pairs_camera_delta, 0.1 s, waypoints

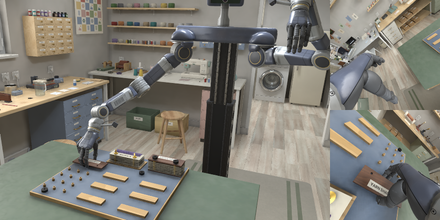R -350 240 1328, -3 96 29, -37 26 -89, 54, tips 15 12 124, 24 82 126, 6 82 125, -10 40 60, -21 40 54. L 459 -226 1038, -3 96 29, 36 -26 90, 96, tips 15 12 123, 21 -106 124, 4 -106 125, -13 -107 122, -28 -104 102. Base. Camera 1482, 3 -96 -29

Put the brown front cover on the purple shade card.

R: position x=+0 y=-8 z=-2 grip=-15 thumb thumb_x=+0 thumb_y=+7 thumb_z=-1 index index_x=+0 index_y=-4 index_z=-1 middle middle_x=+0 middle_y=-4 middle_z=-1 ring ring_x=+0 ring_y=+1 ring_z=-1 little little_x=+0 little_y=+0 little_z=-1 | L: position x=+0 y=+0 z=+0 rotation rx=+0.0 ry=+0.0 rz=+0.1 | base forward=+0 left=+0 turn_left=+0.0
